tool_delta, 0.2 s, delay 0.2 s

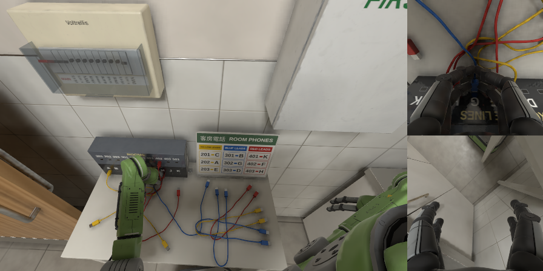R 534 670 191, 0 100 0, -72 0 69, 126, tips 18 -74 147, 18 74 147, -18 74 147, -18 -74 147. L -237 770 399, 2 95 32, -100 0 5, 0, tips 18 4 145, 18 -6 146, -18 -12 146, -18 12 146. Base. Camera 1651, 0 75 66, 100 0 0

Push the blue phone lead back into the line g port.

R500500500 L491500502500495500501t500473481i500539469m500542470r500458470
